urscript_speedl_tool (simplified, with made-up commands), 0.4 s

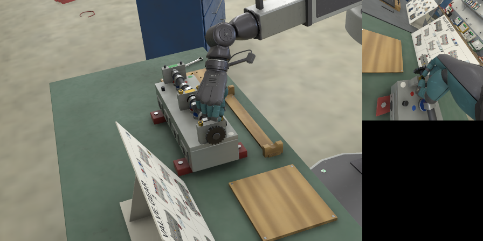R 24 706 1058, 0 100 1, -36 1 -93, 0, tips 18 35 104, 19 60 104, 6 36 87, -9 31 78, -18 32 70. Base. Camera 850, -6 55 83, 99 12 0

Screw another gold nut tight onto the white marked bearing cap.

speedl(in_tool([0.002, -0.006, 0.002, -0.01, -0.01, 1.12]), a=5)
rq_move(255)
set_thumb([0.005, 0.049, -0.037])
set_index([0.008, -0.038, -0.033])
set_middle([0.000, -0.008, -0.016])
set_ring([0.000, -0.003, -0.011])
set_little([0.005, -0.001, -0.015])
set_base([0.000, 0.000, 0.000])
